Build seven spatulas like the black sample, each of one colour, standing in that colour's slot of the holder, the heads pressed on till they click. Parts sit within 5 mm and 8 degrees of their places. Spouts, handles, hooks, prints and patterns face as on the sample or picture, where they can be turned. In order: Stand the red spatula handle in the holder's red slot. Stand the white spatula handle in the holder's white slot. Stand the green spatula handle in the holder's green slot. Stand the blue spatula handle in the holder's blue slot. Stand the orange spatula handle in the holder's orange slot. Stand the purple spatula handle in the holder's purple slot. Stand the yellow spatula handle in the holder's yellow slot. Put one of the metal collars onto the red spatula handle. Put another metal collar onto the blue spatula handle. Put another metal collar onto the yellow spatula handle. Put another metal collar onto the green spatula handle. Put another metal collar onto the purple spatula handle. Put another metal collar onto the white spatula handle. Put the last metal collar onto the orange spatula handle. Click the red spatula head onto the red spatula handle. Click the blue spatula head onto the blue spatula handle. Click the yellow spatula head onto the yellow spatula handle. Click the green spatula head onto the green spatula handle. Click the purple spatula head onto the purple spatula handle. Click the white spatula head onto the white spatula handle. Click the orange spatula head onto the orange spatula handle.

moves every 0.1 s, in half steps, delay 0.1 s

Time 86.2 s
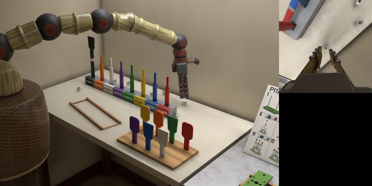C524 R558703697514599500499500600028e455600660

hold
Re492558498
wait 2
R498504499
R502518501501500498500
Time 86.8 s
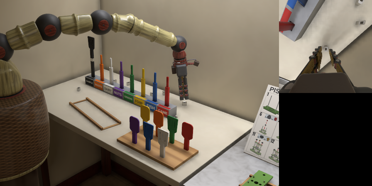C524 R558704697514599500499500600028e455600660

R501532502
R499538502
R498532499
R496520499
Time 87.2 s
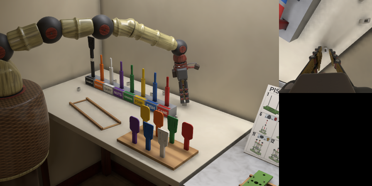C524 R559710697515599500499500600028e456606660

R494506498
R494498498
hold
R494494498501500498472
